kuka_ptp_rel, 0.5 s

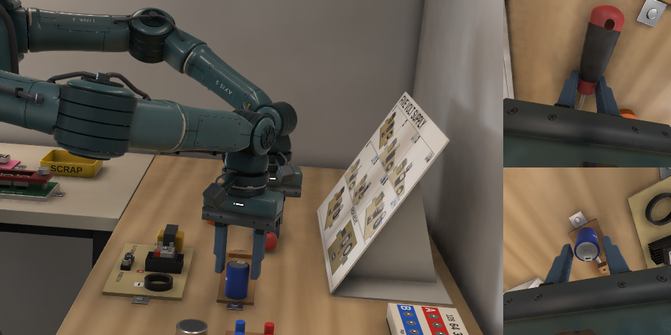R joints 87 31 -99 83 -91 79 -18, 520 -151 872, -1 0 -100, -94 34 1, 45. L joints 93 12 -124 55 -66 65 124, 589 131 834, 0 0 -100, -100 3 0, 26. Torso joints 380. Base. Camera 425 -1329 1346, 8 96 -26, 99 -7 7

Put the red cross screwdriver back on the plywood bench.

R: PTP_REL {A1 -1.11, A2 -0.31, A3 -0.39, A4 -0.74, A5 -0.67, A6 -1.05, A7 -0.26}
L: PTP_REL {A1 -0.59, A2 -0.28, A3 -0.03, A4 -0.66, A5 -0.04, A6 -0.20, A7 -0.25}
L: GRIP(10.1)
